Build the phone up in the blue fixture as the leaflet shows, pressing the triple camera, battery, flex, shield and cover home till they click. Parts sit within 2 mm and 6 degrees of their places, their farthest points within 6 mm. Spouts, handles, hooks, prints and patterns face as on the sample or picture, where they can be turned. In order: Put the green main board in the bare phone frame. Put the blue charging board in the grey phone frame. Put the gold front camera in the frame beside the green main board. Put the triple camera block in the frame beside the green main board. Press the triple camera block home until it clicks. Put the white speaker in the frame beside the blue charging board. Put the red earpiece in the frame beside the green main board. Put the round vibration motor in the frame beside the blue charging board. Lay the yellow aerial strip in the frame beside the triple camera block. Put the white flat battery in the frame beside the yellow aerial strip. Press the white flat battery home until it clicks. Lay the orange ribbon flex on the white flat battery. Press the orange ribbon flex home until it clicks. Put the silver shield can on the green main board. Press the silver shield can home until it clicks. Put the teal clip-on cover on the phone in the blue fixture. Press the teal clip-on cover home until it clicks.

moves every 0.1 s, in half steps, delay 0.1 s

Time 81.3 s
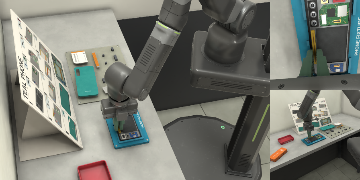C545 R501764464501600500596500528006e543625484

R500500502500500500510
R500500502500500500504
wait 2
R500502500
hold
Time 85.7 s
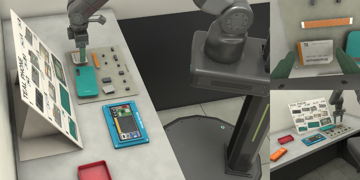C545 R461761554500600500528500404079e515627540

hold
hold
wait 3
R504498498
hold
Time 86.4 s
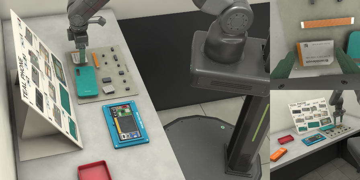C545 R461762554500600500528500404079e515628540

hold
hold
R500504500
R500510500
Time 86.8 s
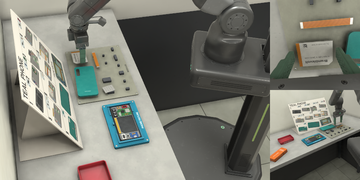C545 R461762553500600500528500404079e514628540

R502510502
R502508502
R502506500
hold
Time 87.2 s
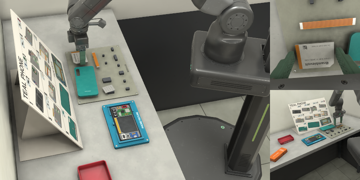C545 R461764553500600500528500404079e513630540

hold
hold
R502498502500500500497
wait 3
R502500500
R502500500500500500497
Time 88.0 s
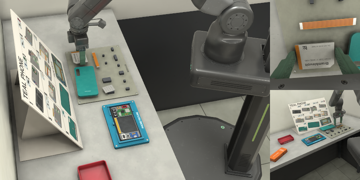C545 R461764553500600500528500404076e513630540

hold
R502498500500500500497
hold
R502498500500500500497
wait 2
R502488500
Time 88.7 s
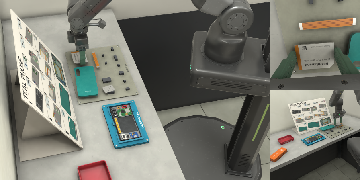C545 R461764553500600500528500404072e513630539

R504478498
R509468487
R517466472
R531476449
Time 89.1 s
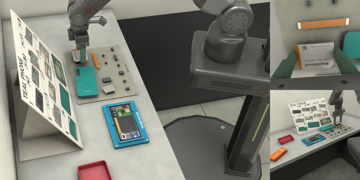C545 R463758550500600500528500404072e517625538

R545490429
R550498418
R551498414
R551498414
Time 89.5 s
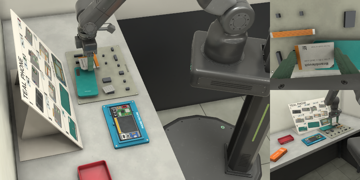C545 R473757533500600501528501404072e523621527

R552498416
R552498416
R553498414
R551498414498500500500
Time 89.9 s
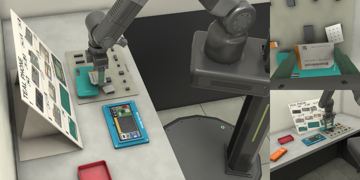C545 R484757514500600501528501404072e530618515

R552498416
R552498416
R554498416
R552498416
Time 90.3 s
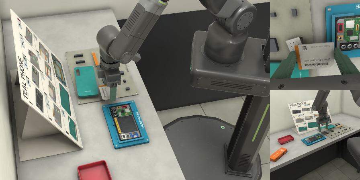C545 R495757495500600500528500404072e538617503

R552500416
R552500416
R550498420
R540502436
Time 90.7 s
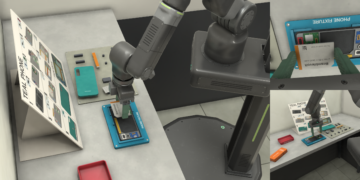C545 R506757476500600500528500404072e546617492

R530508455
R516516476
R507522491
R502518498
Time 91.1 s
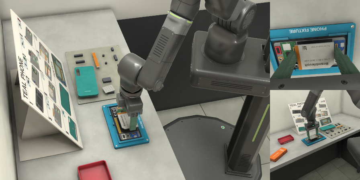C545 R510761469500600500528500404072e548619487

R500510500
hold
hold
hold
hold
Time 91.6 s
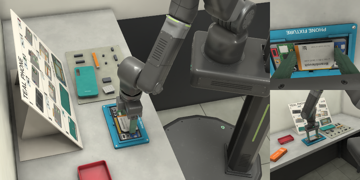C545 R510762469500600500528500404072e547621486

hold
R500500504
hold
hold
R502498502
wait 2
R500502502
R500504502
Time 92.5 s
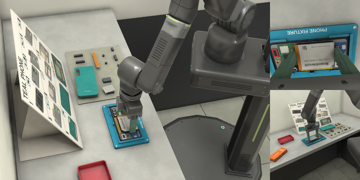C545 R510763469500600500528500404072e547621486

R500506500
R502506500
R502504502
hold
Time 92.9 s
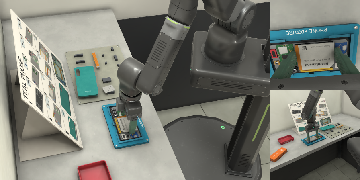C545 R510764469500600500528500404072e546622485

hold
R502500502500500500504
hold
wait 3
R500500502
